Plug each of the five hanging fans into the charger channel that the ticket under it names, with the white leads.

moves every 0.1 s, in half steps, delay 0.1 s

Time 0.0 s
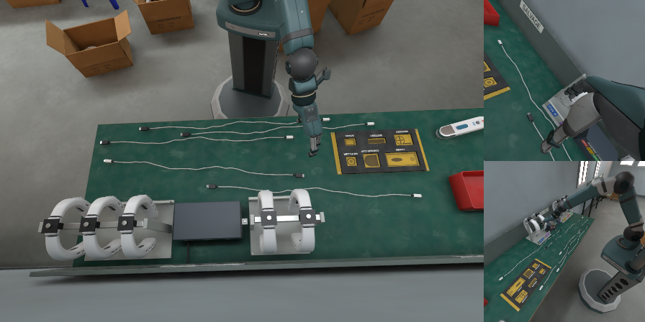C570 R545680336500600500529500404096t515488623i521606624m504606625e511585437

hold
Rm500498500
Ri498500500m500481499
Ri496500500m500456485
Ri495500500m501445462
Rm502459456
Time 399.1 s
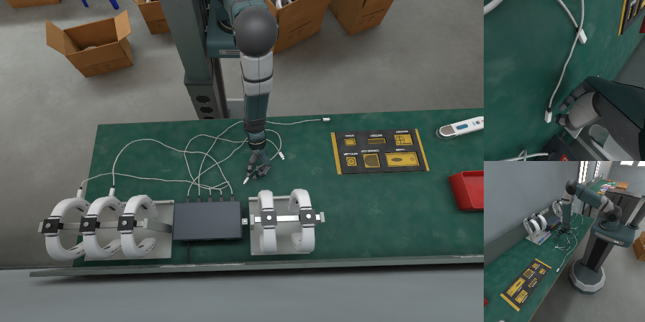C570 R503740321450562439586545475003t515534624i516560626m506543574e504604363

R501500502502500499500
hold
hold
R495508491499504498500
R489514485499506496500
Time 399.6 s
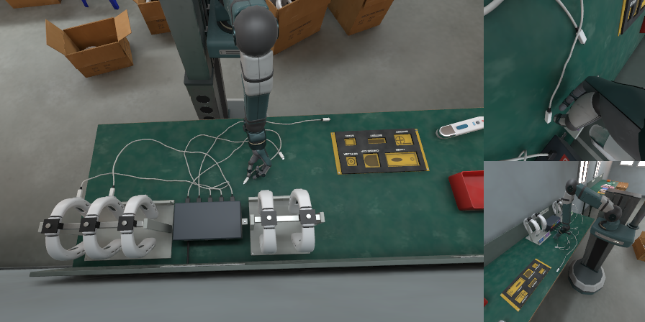C570 R503740321450562440586546476003t515534624i516560626m506543574e504603363

R492516488499506496500
R497510497499504496500
R500506500498508492500
R500504500497510490500
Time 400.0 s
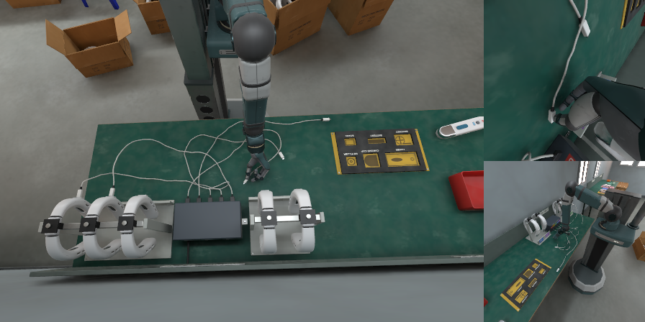C570 R501743319449563441586543471003t515534624i516560626m506543574e503607362

R500502500499504496500
R499500503501498502500
R497500503502494506500
R495500504502494506500
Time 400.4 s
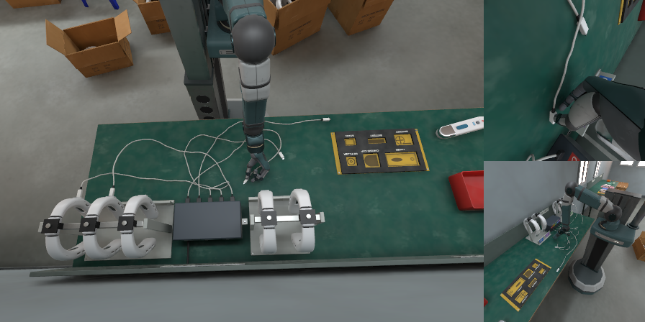C570 R501743319449564442586541469003t515534624i516560626m506543574e502607361

R495500504502496506500
R495500504501496504500
R495500504
R495500504500500500500
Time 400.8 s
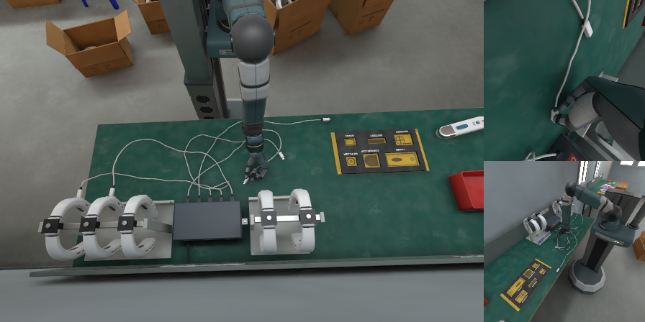C570 R500743320448562441585544472003t515534624i516560626m506543574e502607361

R495500504499504498500
R494500502499506496500
R494500502498508494500
R496500501498510492500
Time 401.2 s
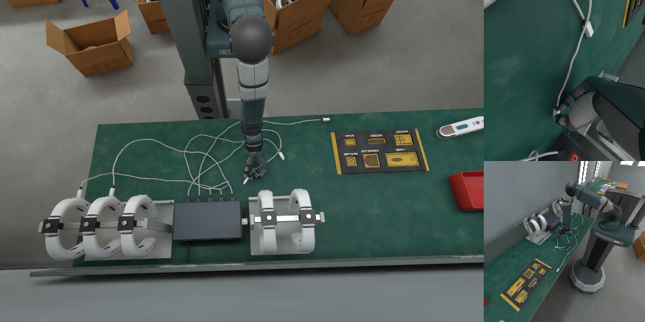C570 R499743321448563443585543469003t515534624i516560626m506543574e501607361

R496500501495512491500
R496500501495514489500
R494500502494516487500
R496500501493516485500
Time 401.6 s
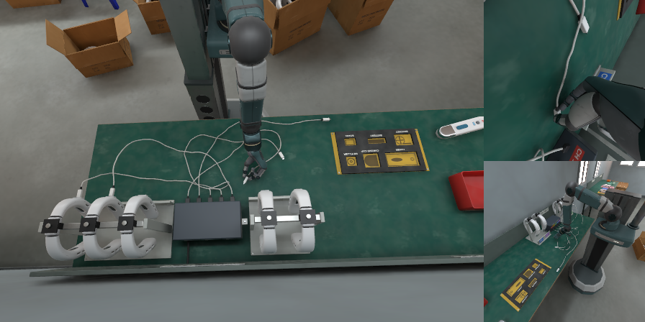C570 R498743321447565445585536462003t515534624i516560626m506543574e501608361

R496502501491514486500
R497502499492512488500
R497502499496508493500
hold
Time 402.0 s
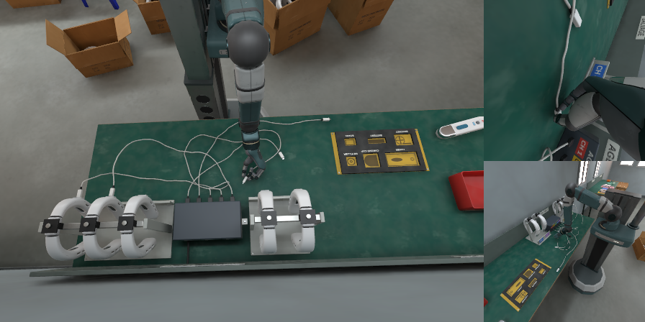C570 R497744321448567447583525451003t515534624i516560626m506543574e500610360

hold
hold
R501496497505492509500
R503494495509484516500
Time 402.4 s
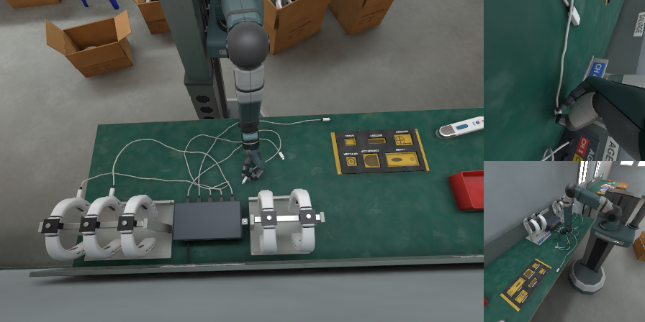C570 R497744321448567447583525450003t515534624i516560626m506543574e500610360

R505494496510478520500
R508494500508476520500
R510496497507482515500
R510502497504490507500
